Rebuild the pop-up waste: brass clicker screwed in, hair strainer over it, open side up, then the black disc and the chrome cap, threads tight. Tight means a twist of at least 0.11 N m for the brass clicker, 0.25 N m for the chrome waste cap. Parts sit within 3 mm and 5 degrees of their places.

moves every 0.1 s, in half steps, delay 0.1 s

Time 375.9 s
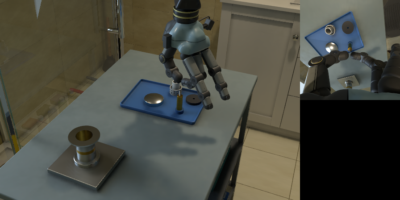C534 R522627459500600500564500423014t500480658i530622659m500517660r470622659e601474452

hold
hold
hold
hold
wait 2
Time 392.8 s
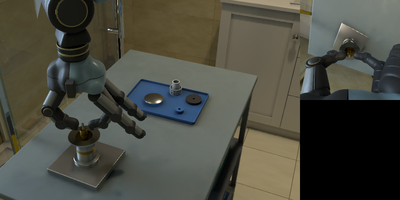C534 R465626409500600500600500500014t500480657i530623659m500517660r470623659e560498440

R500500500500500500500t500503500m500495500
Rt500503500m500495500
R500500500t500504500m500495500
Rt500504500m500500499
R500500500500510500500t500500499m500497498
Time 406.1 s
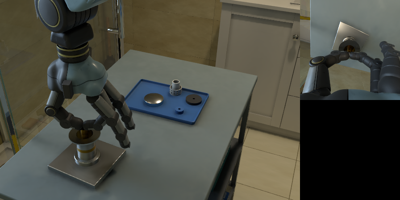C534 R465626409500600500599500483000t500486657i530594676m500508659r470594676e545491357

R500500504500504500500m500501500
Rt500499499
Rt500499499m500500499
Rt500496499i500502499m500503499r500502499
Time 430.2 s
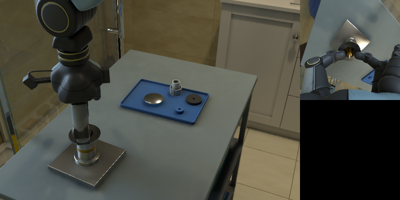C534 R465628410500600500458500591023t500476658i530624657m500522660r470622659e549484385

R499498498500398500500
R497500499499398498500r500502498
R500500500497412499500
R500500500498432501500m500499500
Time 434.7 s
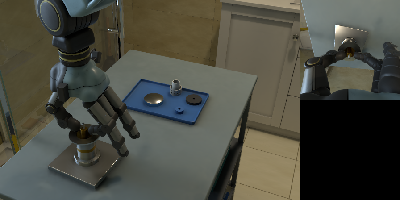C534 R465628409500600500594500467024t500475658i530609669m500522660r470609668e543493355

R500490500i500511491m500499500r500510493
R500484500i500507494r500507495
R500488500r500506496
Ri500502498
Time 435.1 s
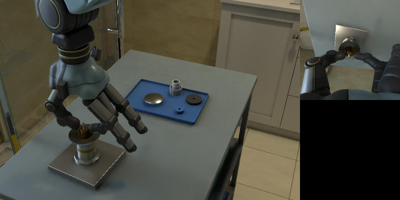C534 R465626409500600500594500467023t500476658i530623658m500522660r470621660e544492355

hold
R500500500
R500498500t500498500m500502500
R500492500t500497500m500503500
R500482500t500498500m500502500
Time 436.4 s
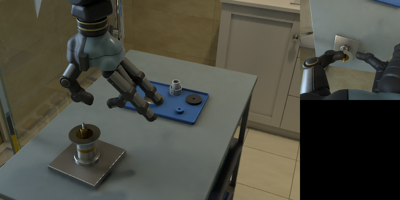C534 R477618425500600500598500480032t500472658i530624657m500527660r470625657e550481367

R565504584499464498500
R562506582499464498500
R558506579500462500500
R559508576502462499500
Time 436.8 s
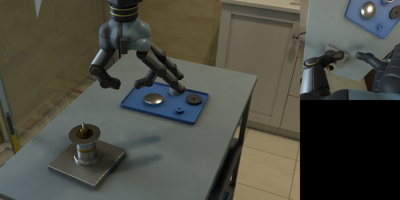C534 R490619443500600500600500508032t500472658i530624657m500527660r470625657e554476381

R559512576502462499500
R558516577500462500500
R560518582500464500500
R563522583500464500500
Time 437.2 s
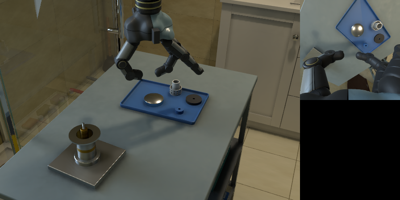C534 R503622460500600500593500537032t500472658i530624657m500527660r470625657e558475396

R564532581500466500500
R560538578500472500500
R549538563500480500500
R534534544502488499500
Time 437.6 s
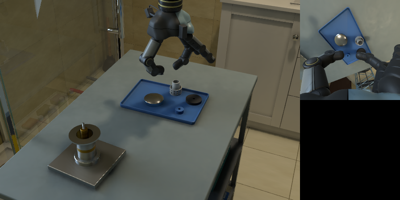C534 R517630478500600500581501559032t500472658i530624657m500527660r470625657e561477411

R520528524502494499500
R510522513
R505510506
hold
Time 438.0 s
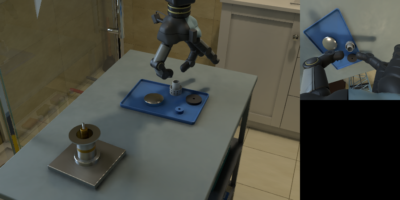C534 R520634482500600500579500561032t500472658i530624657m500527660r470625657e560480415

hold
R500500500
R500502500
R498510501
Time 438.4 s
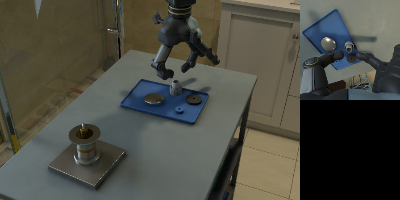C534 R520635482500600500579500561032t500472658i530624657m500527660r470625657e560480415

R497518499
R500526500
R500528500
R500524500
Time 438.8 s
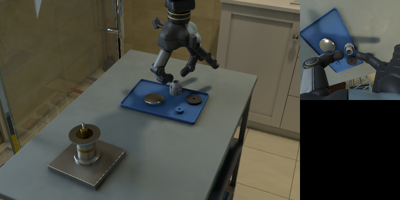C534 R520639482500600500580500561032t500472658i530624657m500527660r470625657e558483417

R499520498
R499514498
R500508500
hold
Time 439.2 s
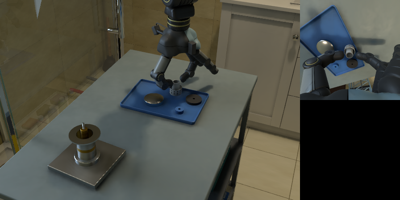C534 R519643482500600500579500561032t500472658i530624657m500527660r470625657e557485418

hold
R500500500t500502500m500498500
Rt500505500m500495500
hold
Rt500504500m500495500
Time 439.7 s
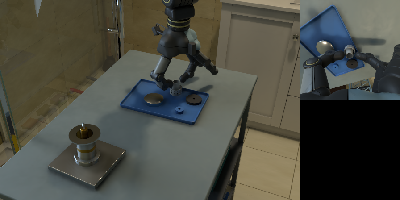C534 R519643482500600500580500561025t500475658i530624657m500523660r470625657e557485418

Rt500503500m500495500
Rt500503500m500495500
Rt500503500m500495500
Rt500499499m500498499
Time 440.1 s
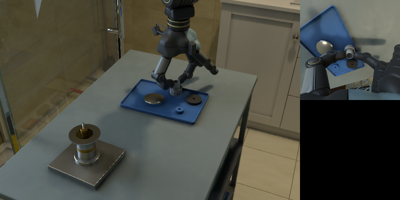C534 R519643482500600500580500561018t500477658i530624657m500519661r470625657e557485418

Rt500501498i500496504m500496497r500496503
Rt500503498i500493506m500493496r500493506
Rt500504498i500493506m500494497r500493506
R500496500t500505498i500492506m500493497r500492506
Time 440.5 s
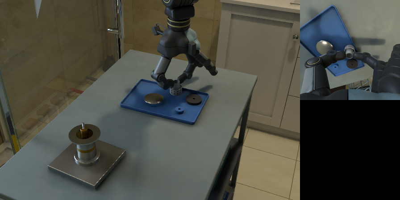C534 R519643482500600500580500561017t500477658i530619662m500517659r470619662e557485418

R500490500i500492506r500492506
R500486500t500505498i500492506r500492506
R500482500i500492505r500492505
R500476500i500492505m500493498r500492505
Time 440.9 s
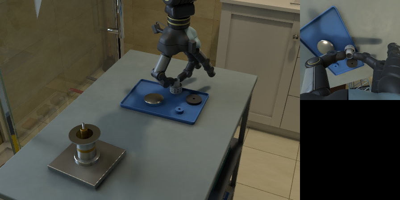C534 R519641482500600500580500561016t500477657i530611668m500517659r470611668e558483417

R500470500i500493504r500493504
R502470499i500493504r500493504
R500476500
R500488500i500495502r500495502
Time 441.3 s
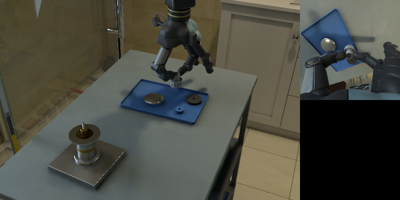C534 R519634482500600500579500561016t500478658i530601674m500517660r470601674e560480415

hold
Ri500496501r500497501
Ri500496501r500497501
R499494498500498500500
R492476488
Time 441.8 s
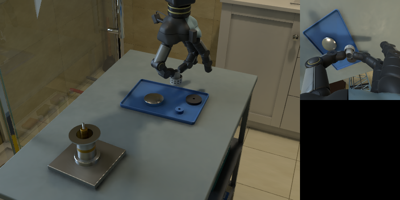C534 R519634482500600500579500561016t500478658i530595676m500517660r470596676e560479415

R482456475500494500500
R466442454500486500500
R451440437499478498500
R443444425499472498500
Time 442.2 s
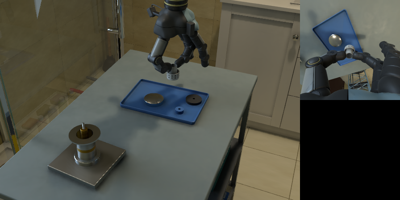C534 R513622473500600500573500568016t500478658i530594676m500517660r470595676e563473406

R439454420500470500500
R438464418498466501500
R436470417498464501500
R435476417500464500500
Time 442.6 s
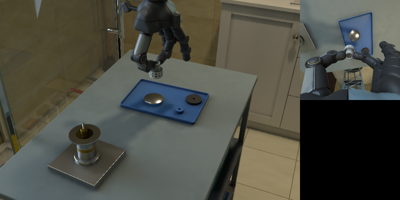C534 R499614455500600500554500584016t500478658i530594676m500517660r470595676e564469397

R436480415500464500500
R436486415499462498500
R434488414497462499500
R434494414498466501500
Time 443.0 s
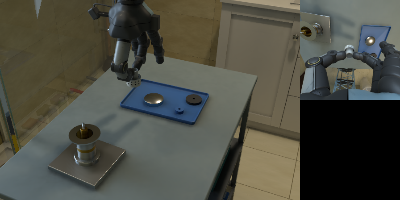C534 R487611439501600500532499595016t500478658i530594676m500517660r470595676e562469389

R436496413498468501500
R436502413500470500500
R435506417500474500500
R448510429498482501500
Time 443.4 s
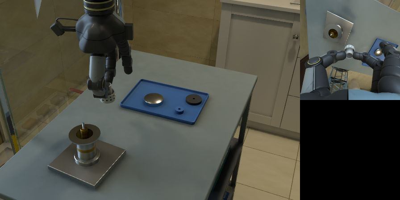C534 R473610420501600500509500600016t500478658i530594676m500517660r470595676e557473383

R461512450499490503500
R477512469
R486510480
R493506490
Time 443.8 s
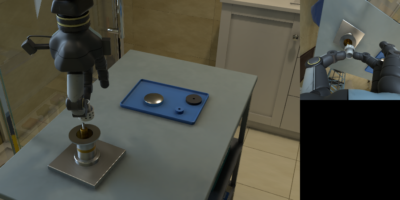C534 R466613410500600500502500600016t500478658i530594676m500517660r470595676e554477380

hold
hold
hold
R500498500500498500500
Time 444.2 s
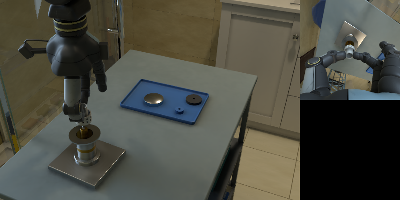C534 R465613410500600500502500600016t500478658i530594676m500517660r470595676e554477379

R500500500
R498504501
R496510502
R498516501
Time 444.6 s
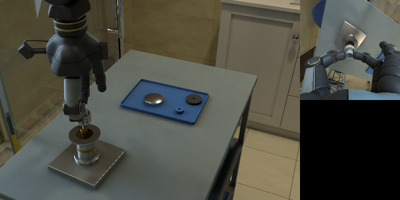C534 R465614410500600500501500600016t500478658i530594676m500517660r470595676e553477380

R501522502
R503524501
R500520500
R500518500
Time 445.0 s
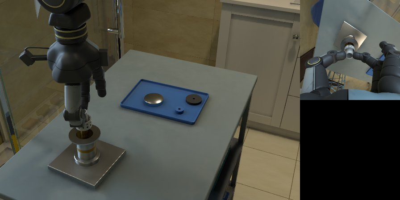C534 R465619410500600500501500600016t500478658i530594676m500517660r470595676e551480380

R500516500
R500516500
R500516500
R502518499
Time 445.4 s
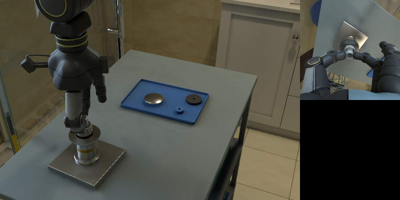C534 R465623410500600500501500600016t500478658i530594676m500517660r470595676e550481380

R503522501
R501526502
R500524500
R500518500
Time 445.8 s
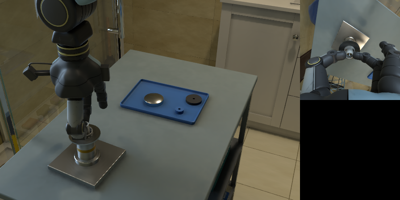C534 R465628410500600500501500600016t500478658i530594676m500517660r470595676e548484381

R500512500
R501508502
hold
hold
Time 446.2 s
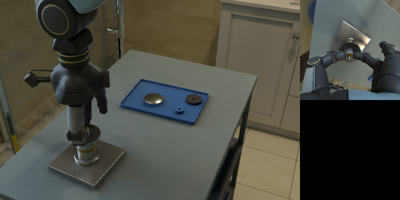C534 R465630410500600500501500600016t500478658i530594676m500517660r470595676e547485381

Rt500503499m500495497
Rt500501499m500498499
Rt500499500m500501500
hold
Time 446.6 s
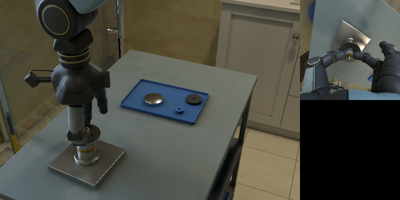C534 R465630410500600500501500600019t500476658i530594676m500518660r470595676e547485381

Rt500499500m500501500
Rt500499500m500501500
Rt500496500i500504498m500504500r500504498
Rt500494500i500513494m500507500r500513493
Rt500495500i500520489m500507500r500520489
Rt500498500i500521487m500504500r500520488
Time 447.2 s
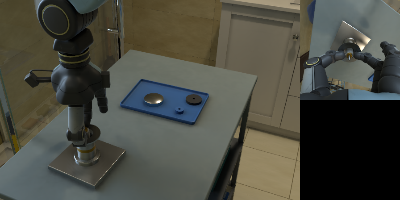C534 R465630410500600500501500600027t500472658i530602672m500523660r470603672e547485381

R500498500i500516489m500503500r500514490
R500492500t500499500i500510493m500504500r500509493
R500482500i500506495m500502500r500505496
R500470500
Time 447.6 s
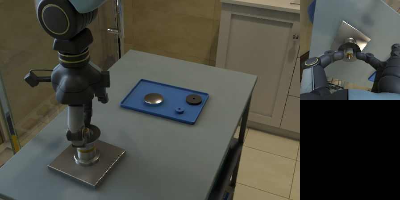C534 R465628410500600500501500600034t500471657i530623659m500528660r470620661e548484381

R500460500i500501499m500499500r500503497
R500456500r500502498
R500458500i500505496
R500468500
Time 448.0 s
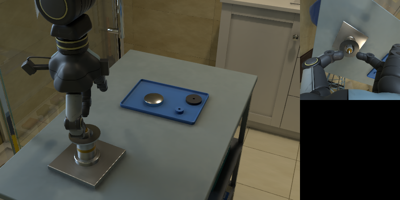C534 R465619410500600500501500600034t500470657i530623659m500527660r470624657e551480380

R500476500i500502498
hold
hold
hold
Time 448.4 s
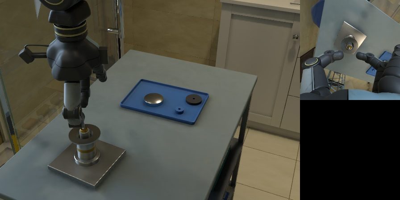C534 R465616410500600500501500600034t500470657i530625657m500527660r470624657e553478380

R500500500
R505498502t500498500m500503500
R519494518498504501500t500494500m500506500
R539492537498508501500t500491504m500509504
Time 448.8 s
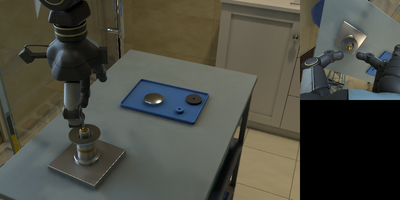C534 R465616410500600500501500600036t500469657i530625657m500528660r470624657e554477381

R561496556500518500500t500489509m500510509
R573500568500528500500t500488513m500511513
R576504569499534498500t500491513m500509512
R572504566499536498500
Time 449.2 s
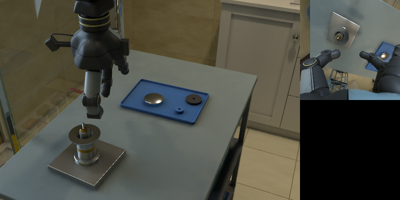C534 R480616424500600499521501598066t500455670i530625657m500544673r470624657e559472385

R568508561502536499500
R562510557502536499500
R561510556502536499500
R558512555500536500500
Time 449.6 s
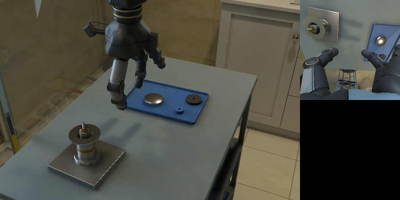C534 R494618437499600500546500589070t500452675i530625657m500545676r470624657e563469389

R557512553499536498500t500500499
R557514553499536498500
R557518553502536499500
R560520554502534499500
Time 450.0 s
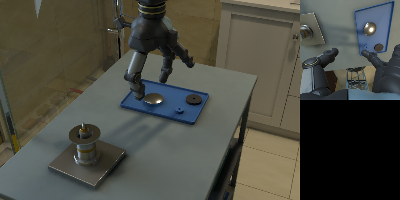C534 R505620447500600499566501575070t500453674i530625657m500545676r470624657e564468393

R562522557502534499500
R565528560500536500500
R568536561500536500500
R567542559502532499500
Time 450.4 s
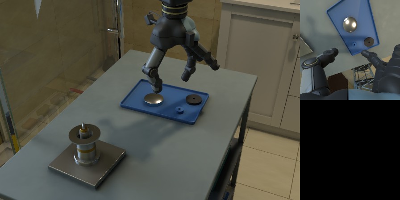C534 R519626459500600499584501555070t500452674i530625657m500545676r470624657e564470401

R553542548502522499500
R538538535500514500500
R523528520
R512518512
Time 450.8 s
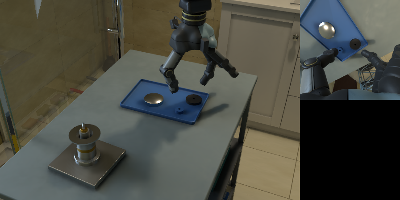C534 R529635469500600499591500541070t500452674i530625657m500545676r470624657e563474409

R504510505502500499500
hold
R499500498
hold
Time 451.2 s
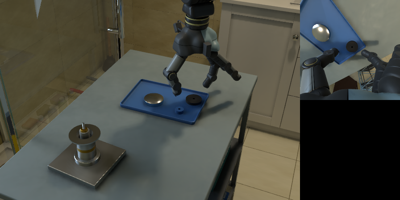C534 R530637470500600500591500541070t500452674i530625657m500545676r470624657e562475409

hold
hold
R496506500
R493514499
R495524498
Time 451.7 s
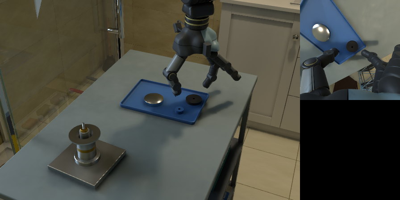C534 R529638470500600500591500541070t500452674i530625657m500545676r470624657e561476409

R497528499
R500524500
R497518499
R489510494
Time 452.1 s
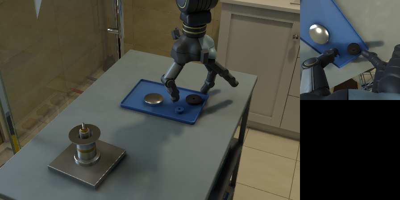C534 R528643470500600500591500541070t500452674i530625657m500545676r470624657e559479411

R480506490
R474502488
R474502488
R475500489
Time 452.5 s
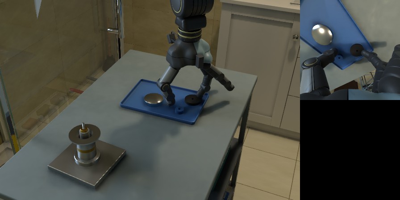C534 R524644467500600500591500541070t500452674i530625657m500545676r470624657e557481409

R478500490
R486500493
Rt500502497m500498497
R506496504t500505493m500495493
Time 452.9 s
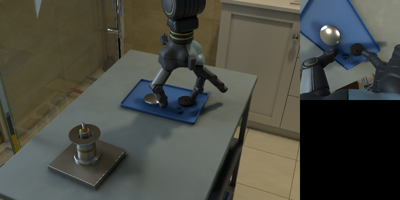C534 R520644466500600500591499541070t500453674i530625657m500545676r470624657e555481407

R514492507t500505493m500495493
R517488508t500504492m500496492
R514490507t500503494m500496493
R509494505
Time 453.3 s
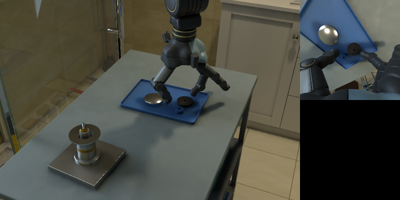C534 R523642467500600500591500541056t500459666i530625657m500538667r470624657e557480408

Rt500502497
Rt500500502i500499501m500498499r500499500
Rt500501503i500495504m500494497r500495504
Rt500500499i500499500m500498497r500501499
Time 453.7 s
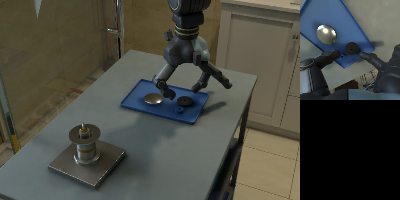C534 R524642467500600500591500541050t500461663i530623658m500534662r470622658e558479408

Rt500502496i500501499m500501500
Rt500504496i500501500m500496498r500500501
Rt500501498i500502499m500501499r500501499
hold
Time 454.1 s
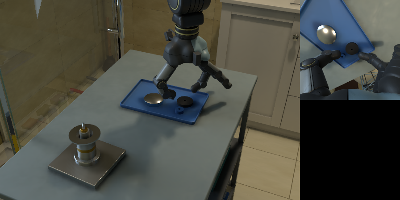C534 R524642467500600500591500541044t500464659i530624658m500531660r470623658e558479408

Rt500499499
Rt500500499
hold
R503502501
R506506504500498500500
